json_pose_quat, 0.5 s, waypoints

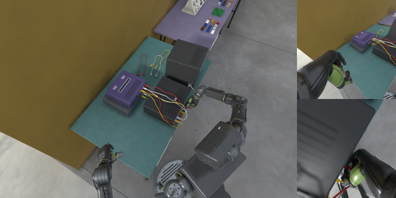R 439 -346 35, -10 84 -53, 18 -51 -84, 0, tips 17 35 106, 19 56 108, 6 45 62, -10 43 56, -22 42 51. L 376 335 419, 0 -42 -91, -100 0 0, 11, tips 18 -28 106, 18 -65 107, 6 -44 74, -10 -40 66, -21 -39 59. Base. Camera 69 343 1391, 40 -31 -86, -61 -79 0
{"right": {"position": [0.439, -0.346, 0.035], "rotation": [0.483, -0.870, -0.104, 0.000], "gripper": 0.000, "thumb": [0.017, 0.035, 0.106], "index": [0.019, 0.056, 0.108], "middle": [0.006, 0.045, 0.062], "ring": [-0.010, 0.043, 0.056], "little": [-0.022, 0.042, 0.051]}, "left": {"position": [0.376, 0.335, 0.419], "rotation": [0.153, 0.691, -0.690, 0.153], "gripper": 0.011, "thumb": [0.018, -0.028, 0.106], "index": [0.018, -0.065, 0.107], "middle": [0.006, -0.044, 0.074], "ring": [-0.010, -0.040, 0.066], "little": [-0.021, -0.039, 0.059]}, "base": [0.000, 0.000, 0.000]}

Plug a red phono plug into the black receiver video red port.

{"right": {"position": [0.445, -0.344, 0.036], "rotation": [0.479, -0.873, -0.090, 0.009], "thumb": [0.020, 0.052, 0.096], "index": [0.023, 0.039, 0.096], "little": [-0.021, 0.042, 0.051]}, "left": {"gripper": 0.012, "thumb": [0.018, -0.027, 0.107]}}
